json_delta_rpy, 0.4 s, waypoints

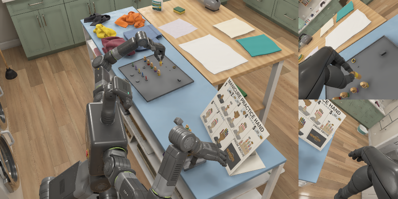R 411 -399 323, 0 0 -100, 100 0 0, 96, tips 15 -12 123, 21 106 124, 4 106 125, -13 107 122, -28 104 102. L 482 548 150, 7 2 -100, -96 -29 -7, 0, tips 15 -37 124, 17 -53 126, 6 -45 63, -10 -41 57, -22 -41 51. Base. Camera 90 -1026 1296, 14 72 -68, 97 -23 -5

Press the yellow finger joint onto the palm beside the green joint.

{"right": {"position": {"x": 0.5, "y": -0.3, "z": -0.3}, "rotation": {"roll": 0.1, "pitch": 0.0, "yaw": 0.0}}, "left": {"position": {"x": -7.8, "y": -104.8, "z": 18.1}, "rotation": {"roll": -0.2, "pitch": 0.5, "yaw": -0.6}, "thumb": {"thumb_x": 1.7, "thumb_y": -10.7, "thumb_z": -3.8}, "index": {"index_x": 1.8, "index_y": 11.1, "index_z": -4.2}, "middle": {"middle_x": 0.0, "middle_y": 0.0, "middle_z": -0.2}, "ring": {"ring_x": -0.1, "ring_y": -1.1, "ring_z": -0.6}, "little": {"little_x": 0.0, "little_y": -0.9, "little_z": -1.0}}, "base": {"forward": 0.0, "left": -0.1, "turn_left": 0.0}}
